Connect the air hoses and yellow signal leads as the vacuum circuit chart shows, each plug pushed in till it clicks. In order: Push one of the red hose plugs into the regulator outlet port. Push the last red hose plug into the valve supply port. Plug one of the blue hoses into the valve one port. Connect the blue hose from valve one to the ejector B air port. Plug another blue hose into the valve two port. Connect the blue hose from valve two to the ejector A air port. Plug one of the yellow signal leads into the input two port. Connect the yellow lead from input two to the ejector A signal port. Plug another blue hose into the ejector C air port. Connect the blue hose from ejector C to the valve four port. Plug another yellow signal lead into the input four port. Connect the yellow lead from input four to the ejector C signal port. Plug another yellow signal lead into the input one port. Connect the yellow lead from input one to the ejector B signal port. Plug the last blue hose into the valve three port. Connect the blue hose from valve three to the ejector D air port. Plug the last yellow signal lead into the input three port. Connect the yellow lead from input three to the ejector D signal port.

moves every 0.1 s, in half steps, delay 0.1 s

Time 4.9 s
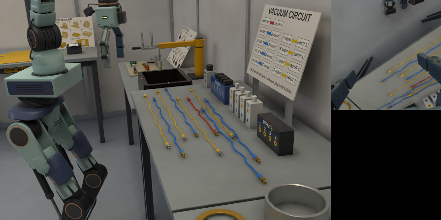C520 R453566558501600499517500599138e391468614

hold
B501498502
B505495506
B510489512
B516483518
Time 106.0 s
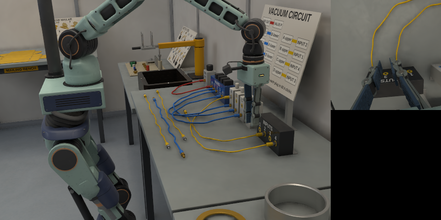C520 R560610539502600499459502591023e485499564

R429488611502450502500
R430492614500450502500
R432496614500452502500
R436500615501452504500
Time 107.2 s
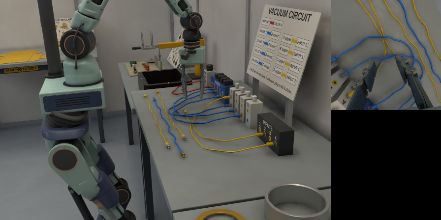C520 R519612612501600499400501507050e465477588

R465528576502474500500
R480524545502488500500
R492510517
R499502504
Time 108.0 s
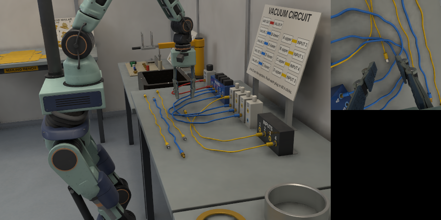C520 R513618626501600501400501491050e467479595

R505540497500498500500
R505546497
R502542498
R500532498
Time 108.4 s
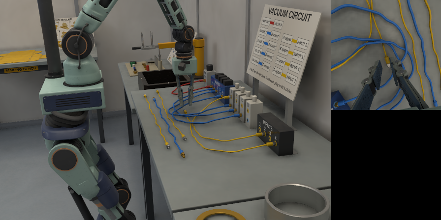C520 R514628626501600500401501490023e474484597

R500530500
R500530500
R500526500
R500516500
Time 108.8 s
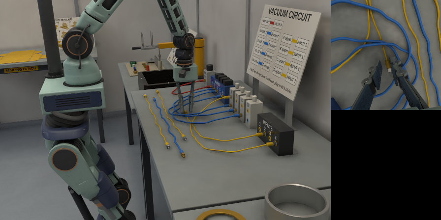C520 R514634626501600500401501490023e478488599

R500508500
hold
hold
R500500500500498500477
hold
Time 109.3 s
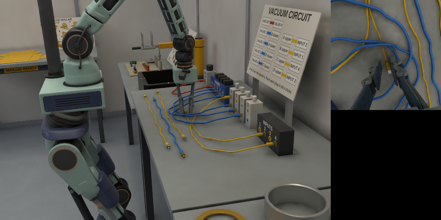C520 R514635626501600501401501490023e479488600

R500500500500500500500
hold
hold
hold
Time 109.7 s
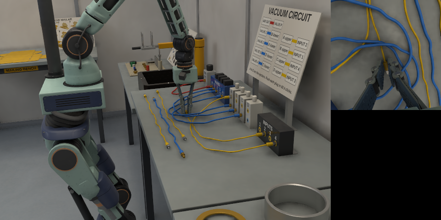C520 R514635626501600500401501489011e479488600

R500484498500506500500
R501454496500514500500
R505424487500532500500
R512404474500556502500
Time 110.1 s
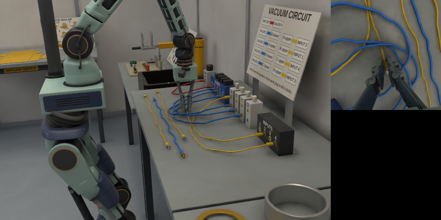C520 R514631625501600501400501494011e476486599

R528406457500572502500
R545420442500576502500
R562444432500578502500
R575470426500576500500
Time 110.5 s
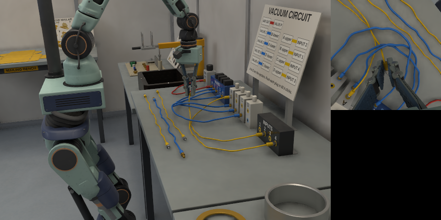C520 R520611617501600500409501542011e464477594

R586496427500578500500
R589518431498578500500
R591536442498572500500
R592552455498566498500
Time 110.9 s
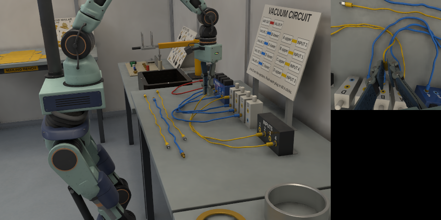C520 R540610600500600500454500589011e476485591

R578552470499548496500
R558540486499524496500
R533520497
R514506501
